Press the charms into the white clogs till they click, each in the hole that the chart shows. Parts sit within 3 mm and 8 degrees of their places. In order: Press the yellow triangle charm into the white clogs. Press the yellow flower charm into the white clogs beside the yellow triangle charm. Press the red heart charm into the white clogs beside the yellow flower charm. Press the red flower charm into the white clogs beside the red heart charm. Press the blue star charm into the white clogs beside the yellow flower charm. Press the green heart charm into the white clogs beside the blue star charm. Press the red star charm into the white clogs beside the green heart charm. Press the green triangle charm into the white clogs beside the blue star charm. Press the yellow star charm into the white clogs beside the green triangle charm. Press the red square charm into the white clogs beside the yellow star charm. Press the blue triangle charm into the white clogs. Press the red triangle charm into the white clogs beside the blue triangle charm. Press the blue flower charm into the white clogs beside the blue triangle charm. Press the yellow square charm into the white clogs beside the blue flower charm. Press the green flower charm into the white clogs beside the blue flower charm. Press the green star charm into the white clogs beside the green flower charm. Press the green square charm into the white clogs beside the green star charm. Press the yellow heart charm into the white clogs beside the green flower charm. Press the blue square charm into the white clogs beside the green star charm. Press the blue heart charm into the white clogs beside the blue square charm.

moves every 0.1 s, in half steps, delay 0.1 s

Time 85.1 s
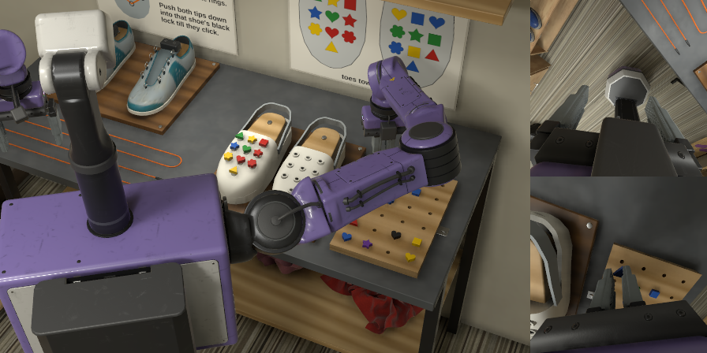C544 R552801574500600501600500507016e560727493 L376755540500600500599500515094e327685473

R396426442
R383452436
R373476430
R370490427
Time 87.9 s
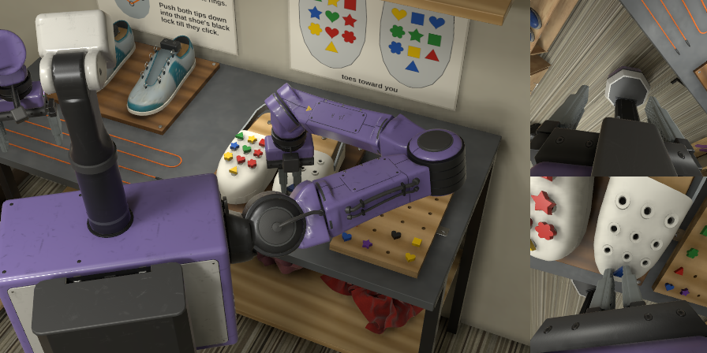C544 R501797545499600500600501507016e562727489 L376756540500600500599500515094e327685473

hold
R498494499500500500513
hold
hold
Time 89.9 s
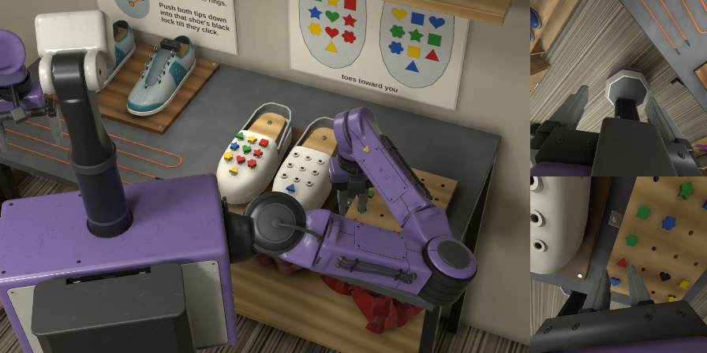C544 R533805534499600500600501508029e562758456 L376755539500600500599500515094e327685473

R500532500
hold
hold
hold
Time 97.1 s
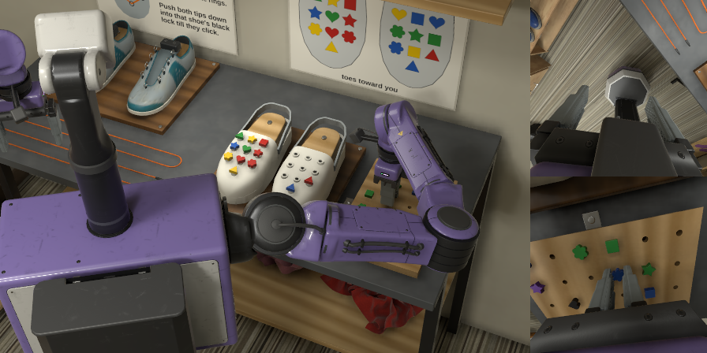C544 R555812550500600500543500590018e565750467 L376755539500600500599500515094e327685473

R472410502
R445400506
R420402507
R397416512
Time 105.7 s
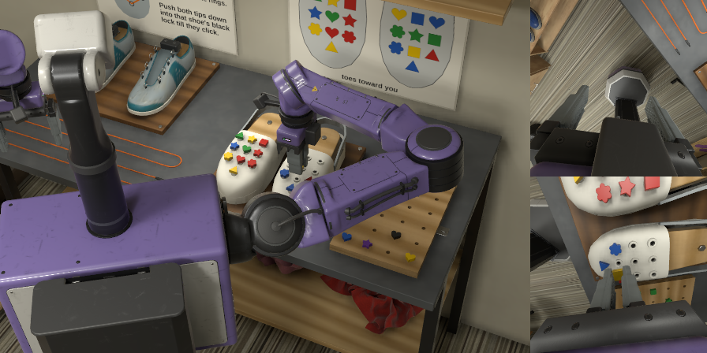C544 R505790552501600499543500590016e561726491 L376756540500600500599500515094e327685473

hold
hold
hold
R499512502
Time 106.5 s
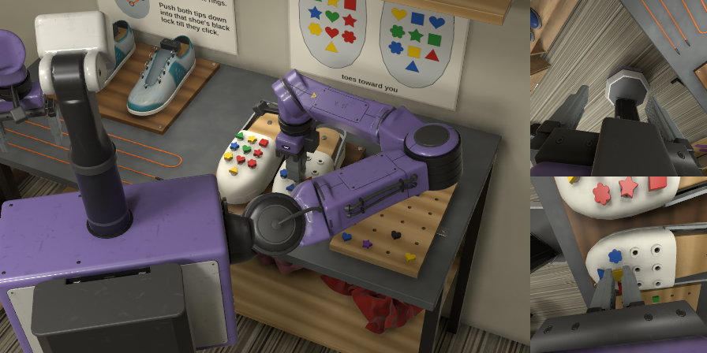C544 R505795552500600499543500590016e561726491 L376755539500600500599500515094e327685473

hold
R500508500
R500496500
R500494500
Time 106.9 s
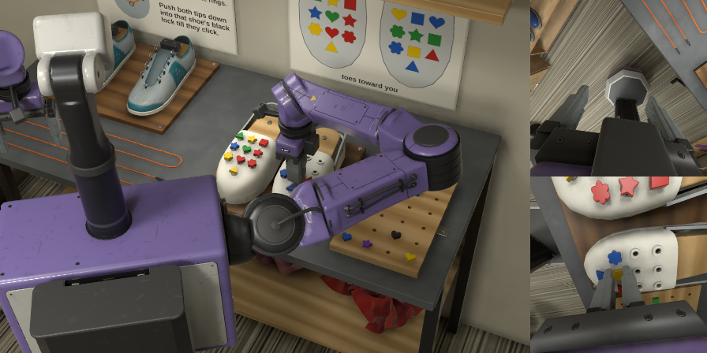C544 R505796552500600501543499590016e561726492 L376755539500600500599500515094e327685473

hold
hold
hold
hold
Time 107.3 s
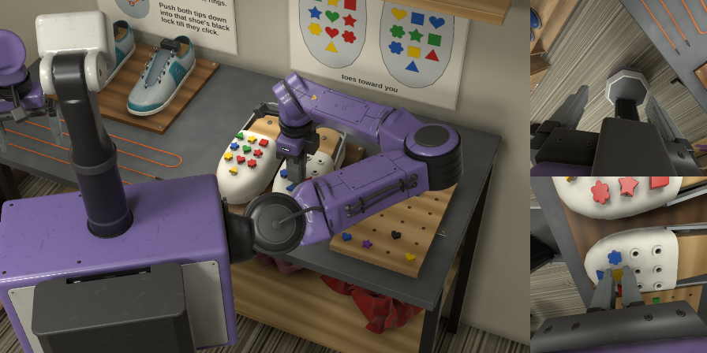C544 R505796552500600500543500590016e561727491 L376755540500600500599500515094e327685473

R500494500500500500514
hold
hold
hold
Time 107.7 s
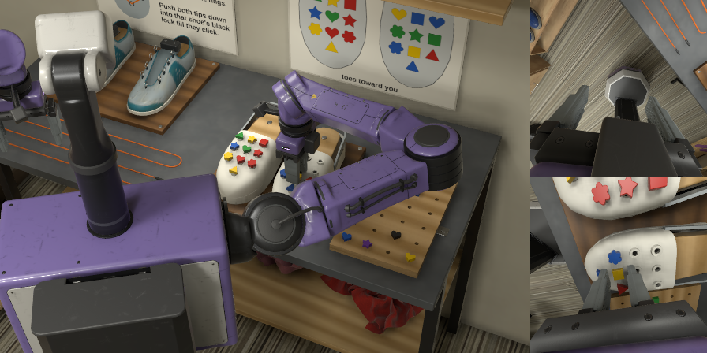C544 R505795553500600500543500590030e561726491 L376755539500600500599500515094e327685473

R500498500
R504478498
R517456496
R557454486
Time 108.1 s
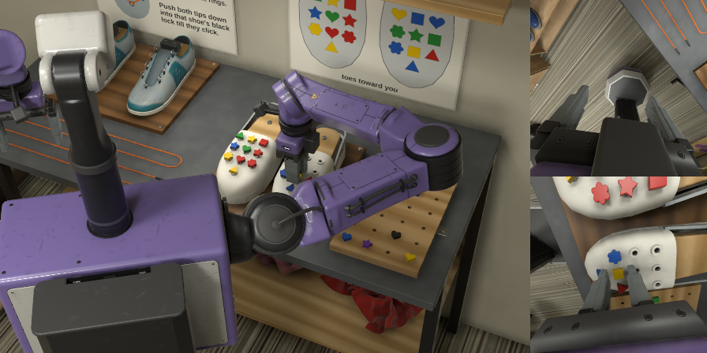C544 R505794553500600500543500590030e561726491 L376755540500600500599500515094e327685473

R597468476
R628490468
R638510466
R627544466
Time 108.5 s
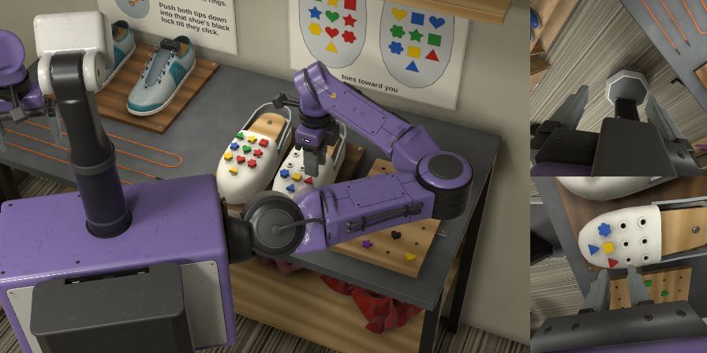C544 R518788550499600501543500590030e565737480 L376756539500600500599500515094e327685473

R607578471
R576606479
R551618486
R528604492
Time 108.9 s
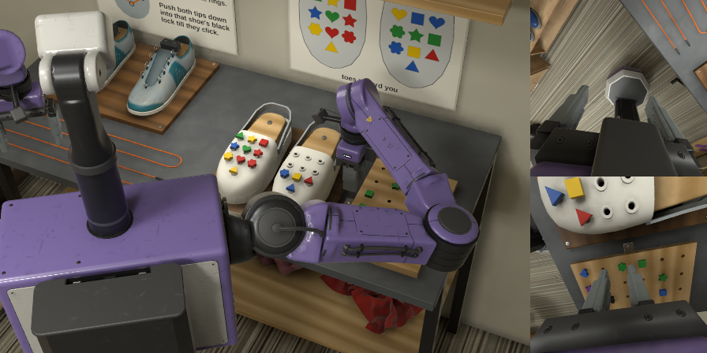C544 R536797546499600500543500590030e565751467 L376755539500600500599500515094e327685473

R512578495
R504544498
hold
R500506500
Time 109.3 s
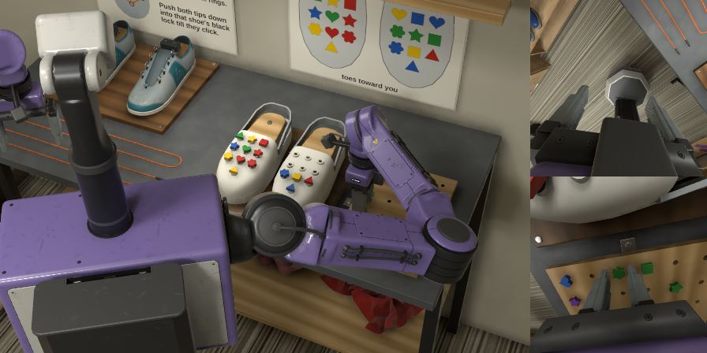C544 R540812545500600500543500590030e564754465 L376755540500600500599500515094e327685473

hold
hold
hold
R500500500500500500470
hold
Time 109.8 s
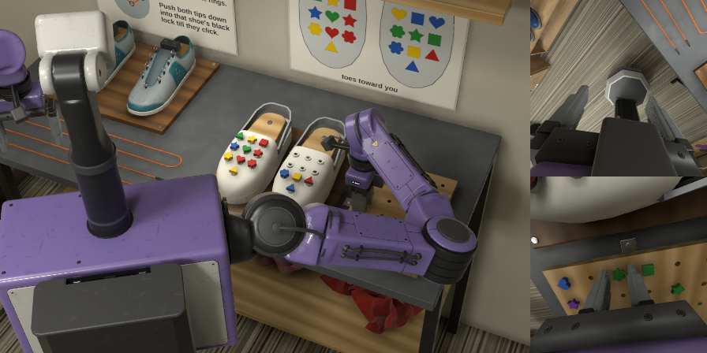C544 R540813545500600500543500590030e564755465 L376755539500600500599500515094e327685473

hold
hold
R498488499
R498466499
R496436502
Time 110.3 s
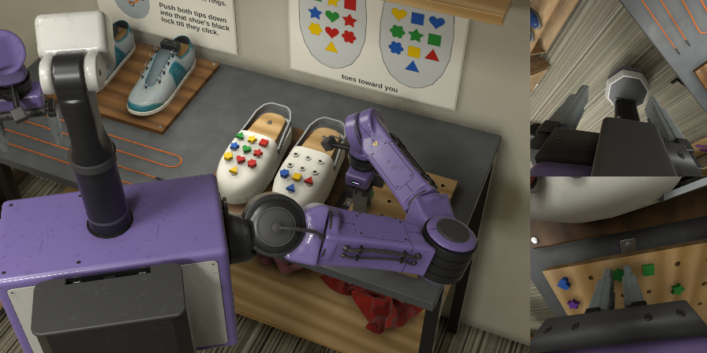C544 R540813545500600500543500590018e564754465 L376755539500600500599500515094e327685473

R488406505
R473388513
R452384522
R430402535
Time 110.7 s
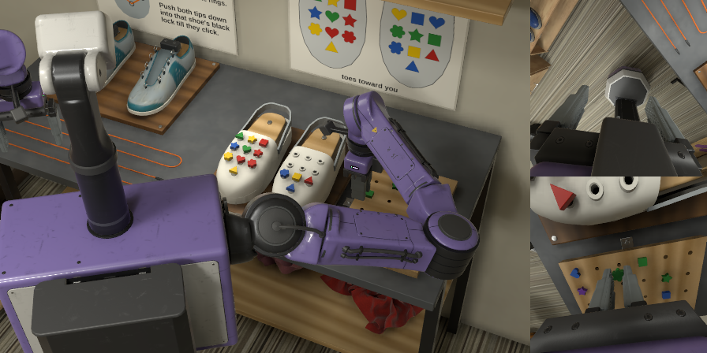C544 R538800545500600500543500590018e565751466 L376755539500600500599500515094e327685473

R406432545
R391462554
R382484557
R382496557
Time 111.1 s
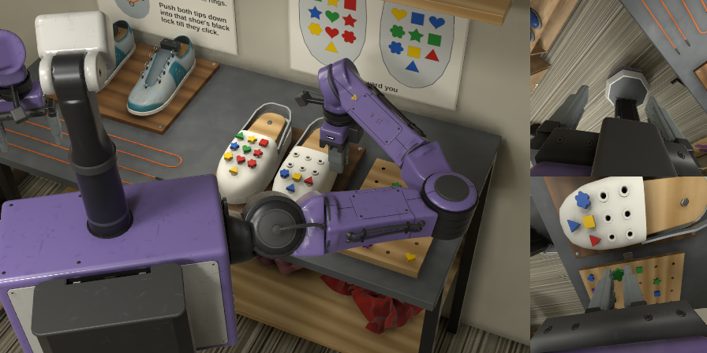C544 R525787552501600499543500590018e565738479 L376755539500600500599500515094e327685473

R386506555
R404518547
R434530530
R466532515
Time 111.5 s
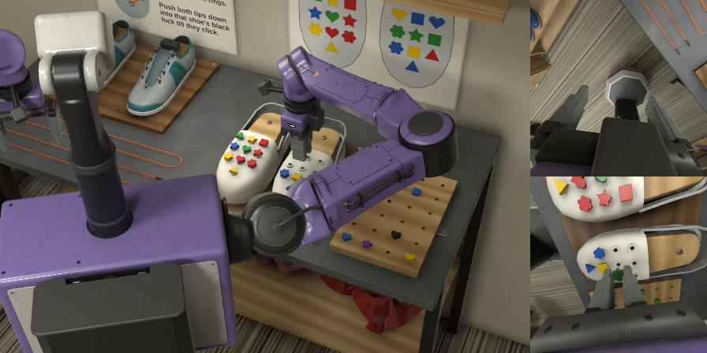C544 R506787560501600499543500590018e558720496 L376755539500600500599500515094e327685473

R488524505
hold
hold
hold
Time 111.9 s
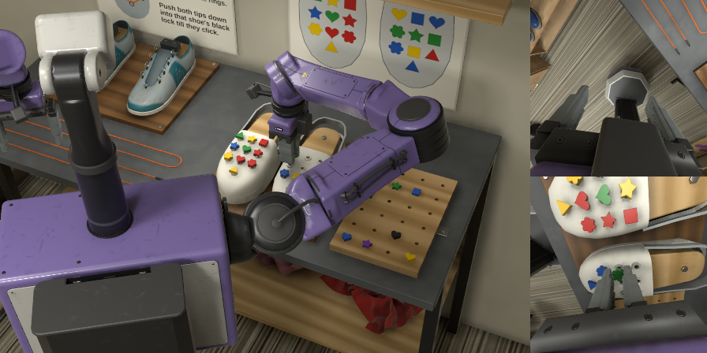C544 R502791562500600500543500590018e555719500 L376755539500600500599500515094e327685473

hold
R500510500
R502522501
R502532501
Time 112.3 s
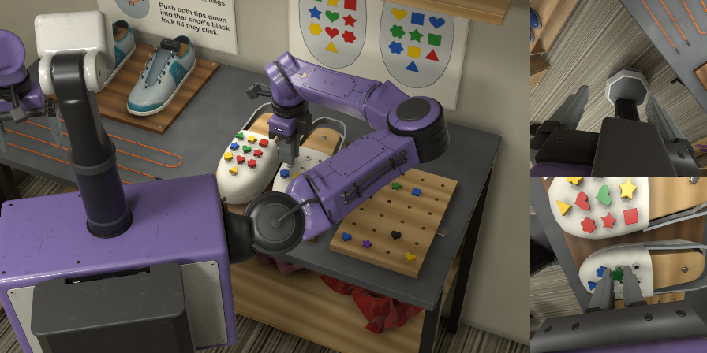C544 R502791562500600500543500590018e555719500 L376755539500600500599500515094e327685473

R500534500
R500526500
hold
R500508500
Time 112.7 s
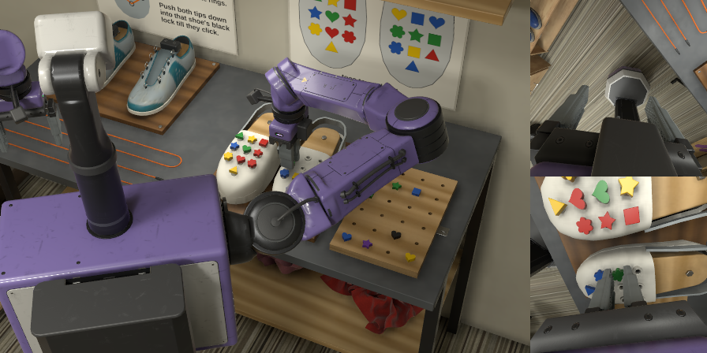C544 R502794562500600500543500590018e555719501 L376755539500600500599500515094e327685473

R501496498
R501494498
hold
hold
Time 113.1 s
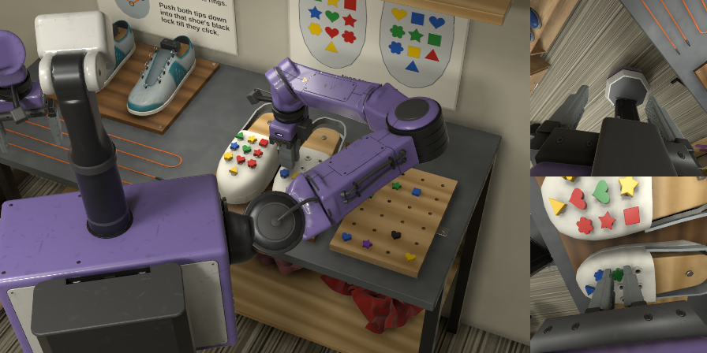C544 R502794562500600500543500590018e555720500 L376756540500600500599500515094e327685473

R500494500
hold
hold
R500494500500500500511
hold
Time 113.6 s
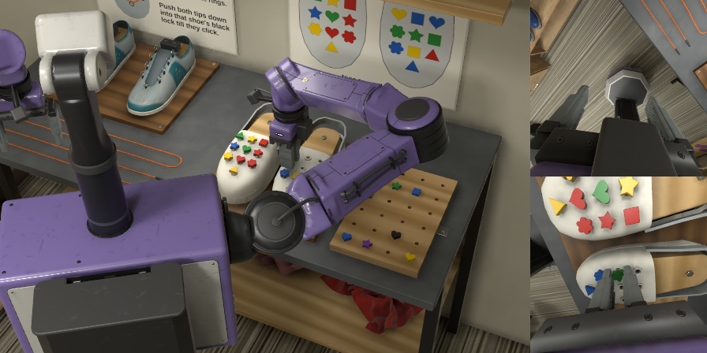C544 R502794562500600500543501590018e555720500 L376755540500600500599500515094e327685473

hold
hold
R504492501
R511472499
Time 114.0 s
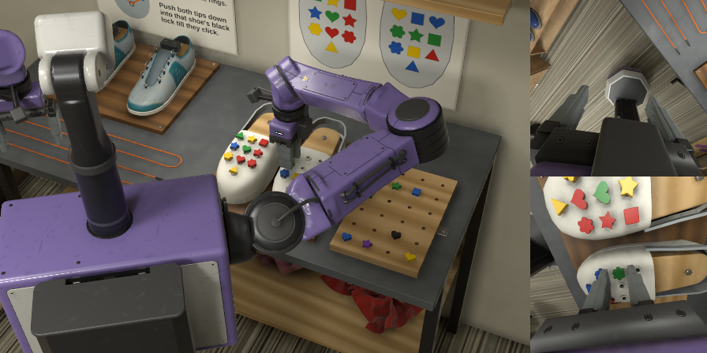C544 R502794562500600500543500590029e555719500 L376755539500600500599500515094e327685473

R537462497
R575466496
R612482493
R633494493
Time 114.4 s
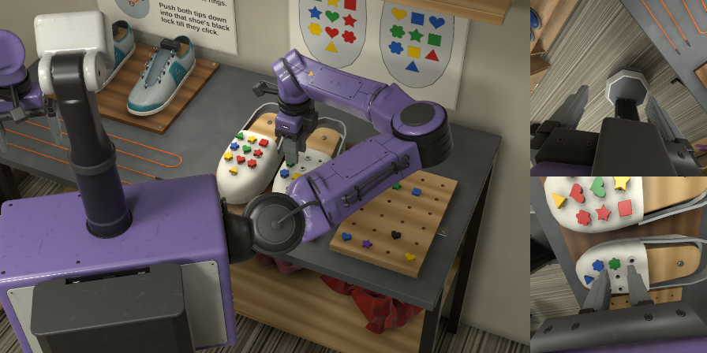C544 R506789562499600500543500590029e557720497 L376756539500600500599500515094e327685473

R638502493
R638508493
R636518493
R633534493
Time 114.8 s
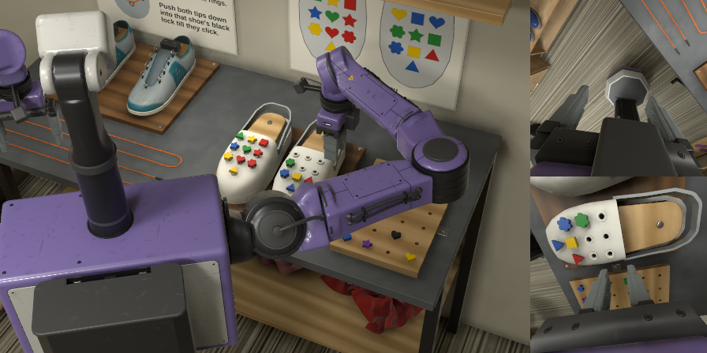C544 R528788562499600500543500590029e563730485 L376755539500600500599500515094e327685473

R629552495
R624568494
R606582494
R579594494
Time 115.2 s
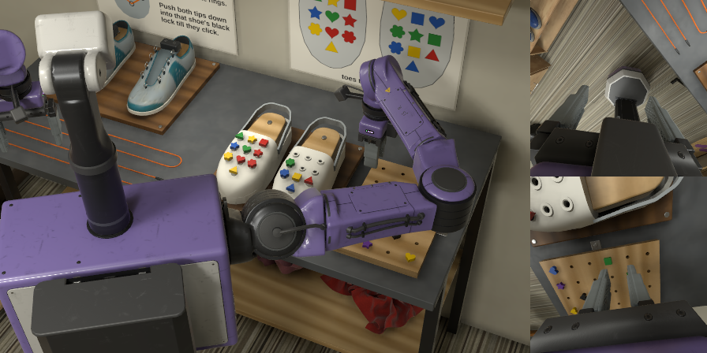C544 R549795561499600500543501590029e565740479 L376755539500600500599500515094e327685473

R548590496
R525576498
R510550501
R503526500
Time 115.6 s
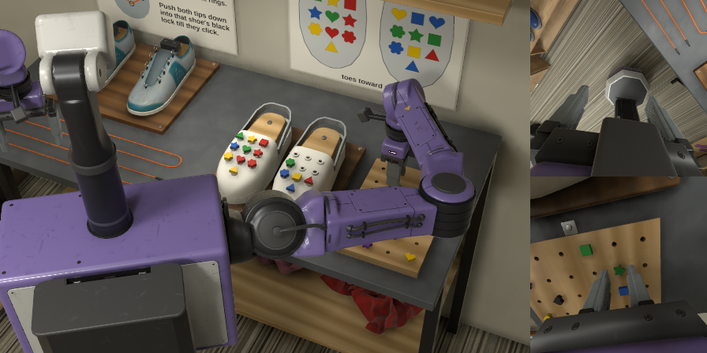C544 R560809561499600499543501590029e565741478 L376755539500600500599500515094e327685473

R500510500501500498500
hold
hold
hold
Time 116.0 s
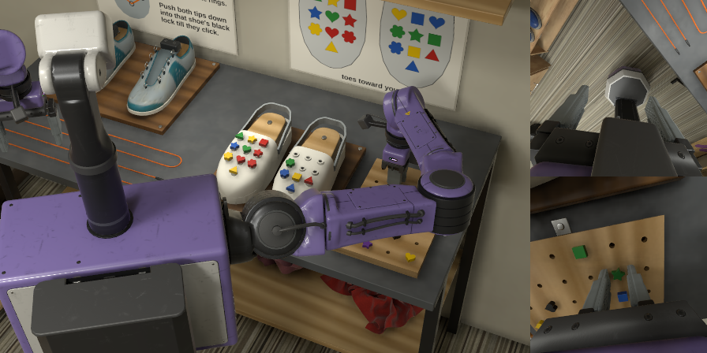C544 R560812561500600500543500590029e565740479 L376755539500600500599500515094e327685473

R500500500500500500471
hold
hold
hold
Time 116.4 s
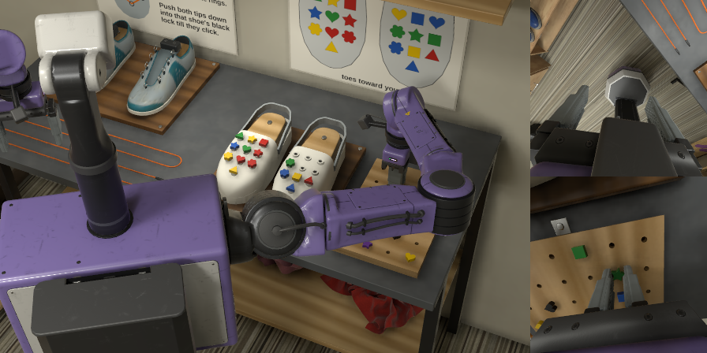C544 R560813561500600500543500590019e565740479 L376755539500600500599500515094e327685473

R500486500
R498464499
R484432500
R463406500
R435396499501500498500
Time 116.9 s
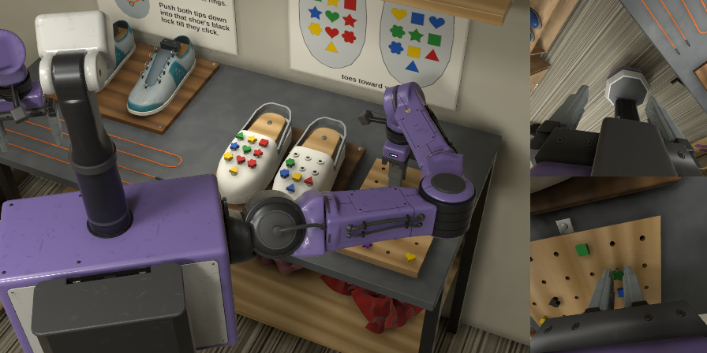C544 R560808561500600500543500590019e565742478 L376755540500600500599500515094e327685473

R406400498
R386416497501500498500
R372432498501500498500
R364454499
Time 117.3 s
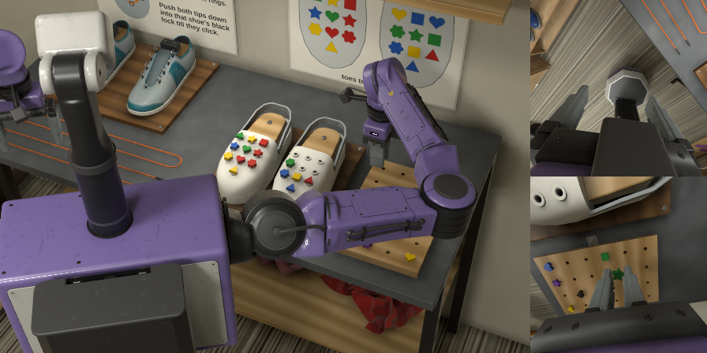C544 R547792561501600501543499590019e565740478 L376755539500600500599500515094e327685473

R357474498503500500500
R357492498
R359502498
R382512496
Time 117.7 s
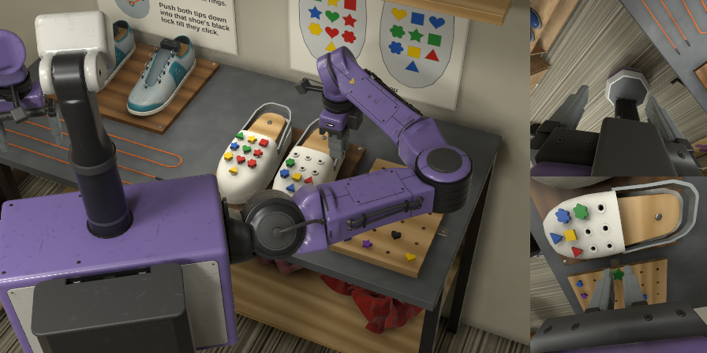C544 R525786560502600503543497590019e564731485 L376755539500600500599500515094e327685473

R416526496
R453530496
R480524499
hold
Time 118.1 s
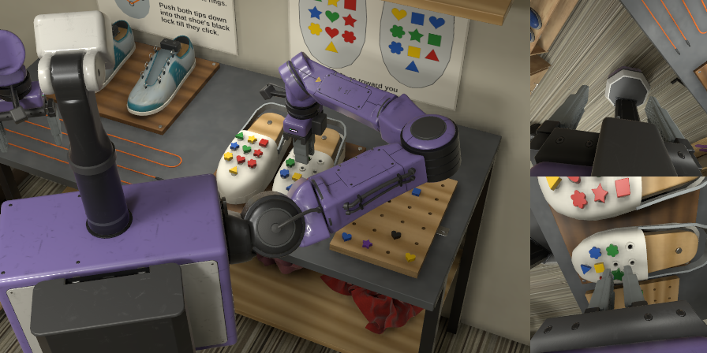C544 R509789559502600503543497590019e560722493 L376756539500600500599500515094e327685473

hold
hold
R500512500
R500522500
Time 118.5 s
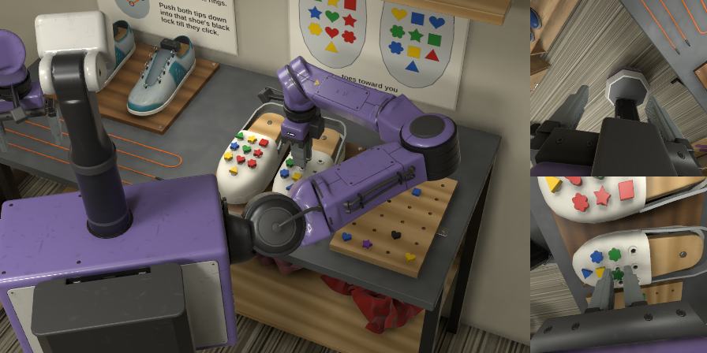C544 R508790559501600503543497590019e559722493 L376755539500600500599500515094e327685473

R500532500
R500534500
R500526500
hold
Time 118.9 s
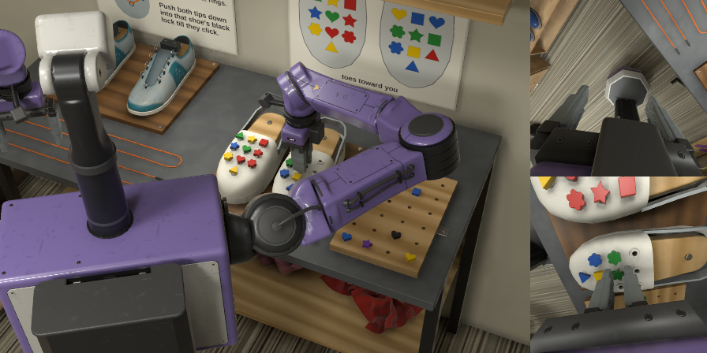C544 R508794559502600503543497590019e559723494 L376755539500600500599500515094e327685473

R500508500
R500496500
R500494500
hold
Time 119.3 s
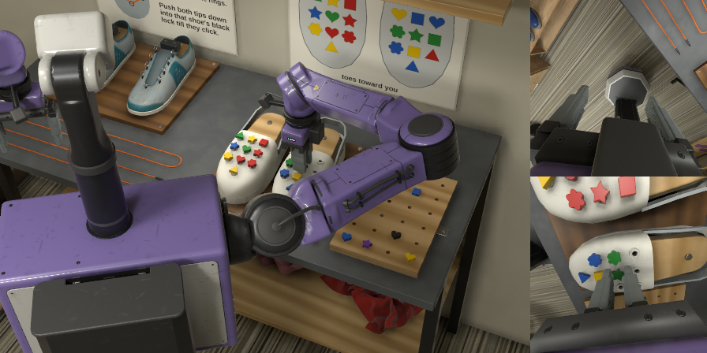C544 R508794559502600503543497590019e559723494 L376756539500600500599500515094e327685473

hold
hold
hold
R498494499501500498510
hold
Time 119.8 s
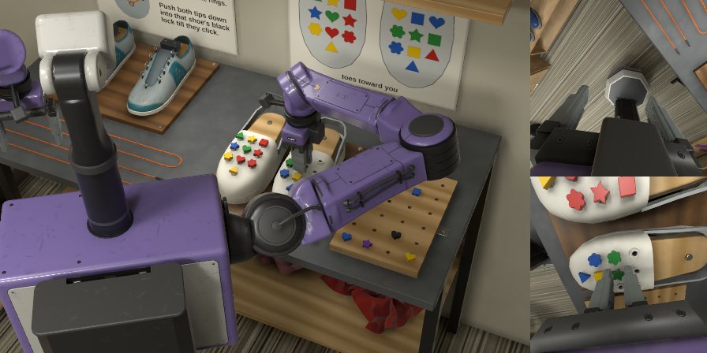C544 R508794559501600502543497590021e559723494 L376755540500600500599500515094e327685473

R498496499
hold
R503498500
R510482498
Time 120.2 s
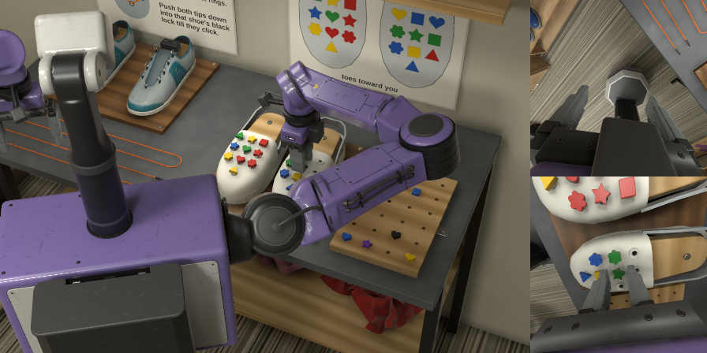C544 R508793560502600503543496590030e559723494 L376755539500600500599500515094e327685473

R525464495
R565464492
R604476487499500502500
R635496481496500502500
